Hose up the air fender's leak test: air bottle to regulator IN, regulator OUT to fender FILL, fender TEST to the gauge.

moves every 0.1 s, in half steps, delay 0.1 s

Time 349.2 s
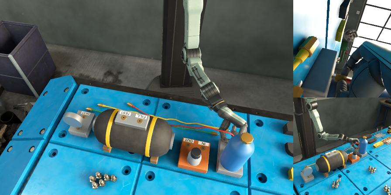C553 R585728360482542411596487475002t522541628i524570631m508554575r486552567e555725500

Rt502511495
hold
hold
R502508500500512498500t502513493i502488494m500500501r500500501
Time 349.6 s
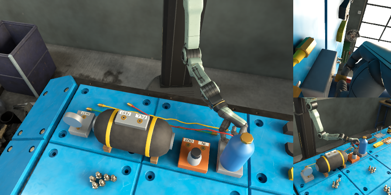C553 R585728360483545412596487474002t522541628i524571631m508554575r486552567e555725498

R502510500500524498500t503521488i504480489m500500502
R504512502500522500500t504526484i505476485m500500501
R504514502500512500500t505526484
R500516502500494498500t505527483i505476484m500500499
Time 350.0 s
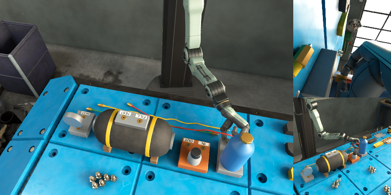C553 R584729360471545415591486462001t521541628i524570630m508554577r486552568e557725500

R500518502502480498500t506527483i505476485
R498520502502472500500
R498520502502466500500
R498520502500468500500
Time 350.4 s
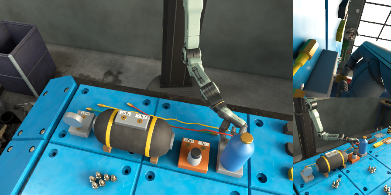C553 R585729360485545412596485476001t520542628i524570630m508554576r486552568e555725499

R500520500500494500500
R502522500502522500500
R504522502502532500500
R504522502502532500500t506525485i506475484r500500499
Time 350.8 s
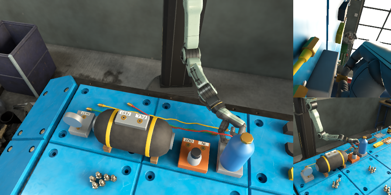C553 R585730360484544412595484475001t520542628i524570630m508554576r486552568e554725498

R502522500502524500500
R502524502502502500500
R500524502502482502500
R498524502502472502500
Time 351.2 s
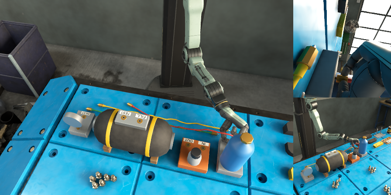C553 R585730360476545414592483466001t518542628i524570630m508554576r486552567e556725500

R498524502502466500500
R498524500502468500500
R498524500502494500500
R500522500502520500500
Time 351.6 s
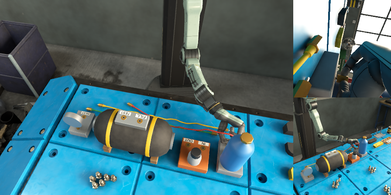C553 R585730360494544411597483485000t518542628i524570630m508554576r486552567e553724497

R502522502502520502500
hold
hold
R500520500
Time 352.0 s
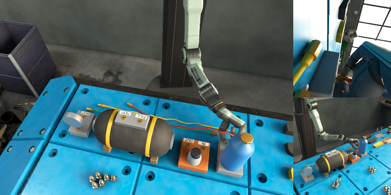C553 R585731360485545412595483475000t518542628i524570630m508554576r486552567e554725499

hold
hold
hold
hold
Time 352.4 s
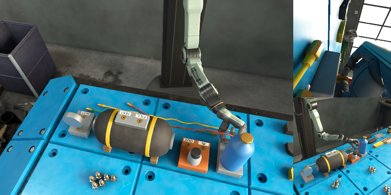C553 R585731360485545412595483475000t518542628i524570630m508554576r486552567e554725499

R500510500
R500504500
R500498500500502500500
R500494500
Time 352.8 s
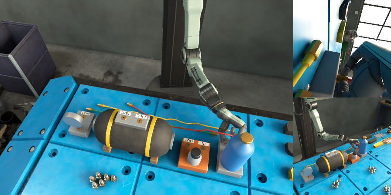C553 R585731360485545412595483475001t519542628i524570630m508554576r486552567e554725499

R500492500
Rt506524486i505478486
Rt506526484i505476484
hold
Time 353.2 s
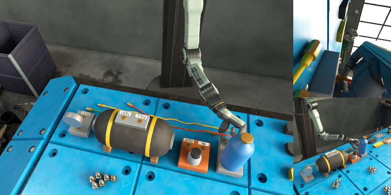C553 R585730360484545412595483474001t520542628i524569630m508554576r486552567e555725499

hold
R500498500
R500502500t504520489i503481489
Rt501507497i501493497
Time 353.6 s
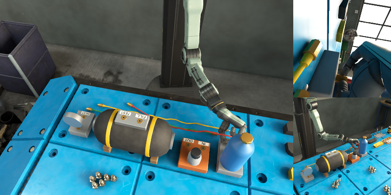C553 R585730360484545412595483474001t520542628i525569630m508554576r486552567e555725499

Rt500499500i500499500
Ri500501500
Rt501500500
Rt501500499i500501499
Rt500498499i499502499
Rt501493501i499507500m500499504r500499504
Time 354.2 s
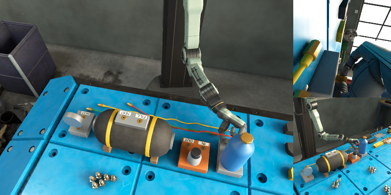C553 R585730360484545412595483474005t520539629i525571630m508554576r486552567e555725499

Rt502493501i498508500m500499507r500497507
Rt502497500i499506500m500500507r500497509
Ri499501500m500500507r500498508
Rt500502499m500500507
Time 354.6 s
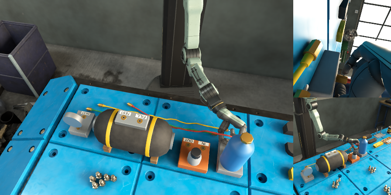C553 R585731360484545412595483474014t522533629i523579630m508553583r486549575e555725499

Rt500501500r500500503
hold
Rr500500501
Rm500500501
R502496506
R502490514
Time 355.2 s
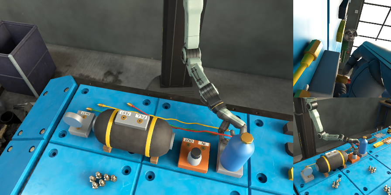C553 R585731360484545412595483474012t522534629i523578630m508553589r486548579e555725499

R499482526
R495476538502504500500
R478476547508510500500
R458482555512514498500
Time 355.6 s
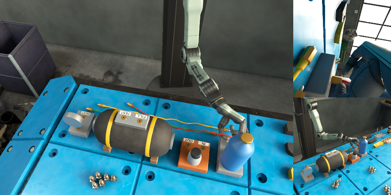C553 R584727365483545413595483473012t522535629i523578630m508553590r486548579e554726503

R436490560514520498500
R418498561518526499500
R410502559520530497500
R406502557520534497500
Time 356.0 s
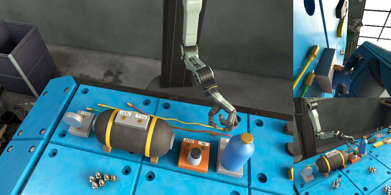C553 R571725379472555421590486458012t522534629i523578630m508553590r486548579e552729513

R404502555520538497500
R404502553518540497500
R402502549516542495500
R400502549516544495500
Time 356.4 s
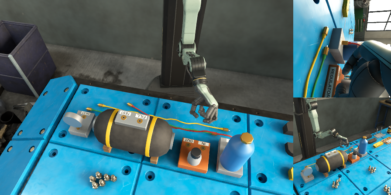C553 R549726392455566440575491434012t522534629i523578630m508553590r486548579e551730519

R400502547516546495500
R400502545514548494500
R400500543510548494500
R401500541508550492500
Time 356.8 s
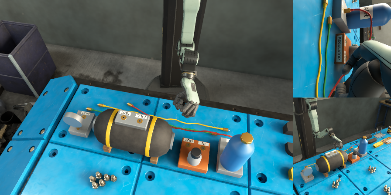C553 R527727404443574465548496413012t522534629i523578630m508553590r486548579e549730520

R399502539506552492500
R399502535506552494500
R401502533504552496500
R403502531502552496500
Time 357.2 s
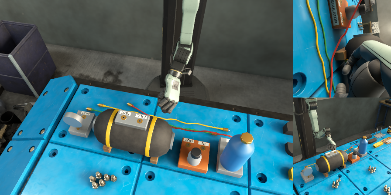C553 R505727413440579491512498401012t522534629i523578630m508553590r486548579e547730516

R403502527500552496500
R405502523498552496500
R411508521496550498500
R417512519496544500500
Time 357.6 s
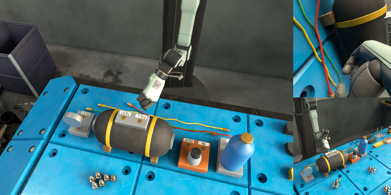C553 R484728421444582514473498404012t522534629i523578630m508553590r486548579e543728510

R435522516498532500500
R454528510498522500500
R474528505498512500500
R488522504
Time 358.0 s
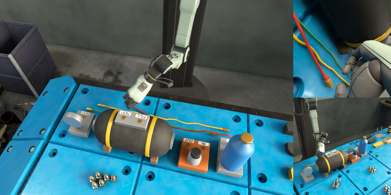C553 R470733425451583526449497414012t522534629i523578630m508553590r486548579e539727506

R496512502
R500504500
hold
hold
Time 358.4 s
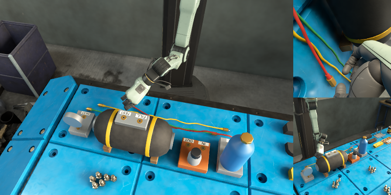C553 R468736425451583526448496415012t522534629i523578630m508553590r486548579e539727507

R500512500
R502524502500502500500
R502532502
R502532502
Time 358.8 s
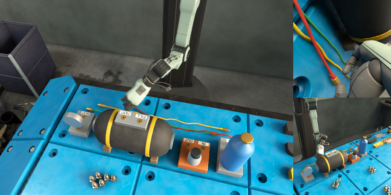C553 R469739426451583527447496415012t522534629i523578630m508553590r486548579e540727509

R502526502
R500516500
R500508500
hold
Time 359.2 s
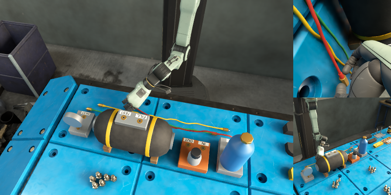C553 R469743426451583526447496415012t521534628i523578630m508553590r486548579e541728511

R500506500502502500500
Ri500499500
Ri500495500
hold
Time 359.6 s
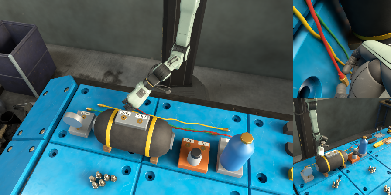C553 R469744426451583527446496416012t521534628i523578630m508553590r486548579e541728511

hold
Ri500496501
Ri500496501
hold
